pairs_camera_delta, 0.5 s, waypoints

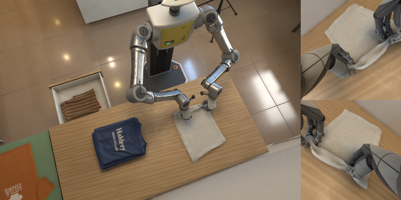R 269 97 1688, -3 -2 100, 39 92 4, 6, tips 17 40 133, 25 61 135, 7 63 135, -11 58 132. L 416 43 1709, -19 3 98, -23 -97 -2, 6, tips 17 -39 134, 25 -61 135, 7 -62 136, -11 -55 132. Base. Camera 2459, 0 -33 -94

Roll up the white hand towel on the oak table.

R: position x=-22 y=-26 z=+9 rotation rx=+0.5 ry=-0.2 rz=-0.4 grip=-6 thumb thumb_x=+0 thumb_y=+9 thumb_z=-3 index index_x=-1 index_y=-4 index_z=-1 middle middle_x=+0 middle_y=-2 middle_z=-1 ring ring_x=+0 ring_y=+0 ring_z=+0 | L: position x=-23 y=-26 z=+9 rotation rx=+0.5 ry=-0.5 rz=+0.2 grip=-6 thumb thumb_x=+1 thumb_y=-10 thumb_z=-3 index index_x=-1 index_y=+6 index_z=-2 middle middle_x=+0 middle_y=+4 middle_z=-2 ring ring_x=+0 ring_y=-1 ring_z=+0 | base forward=+32 left=+13 turn_left=+0.0
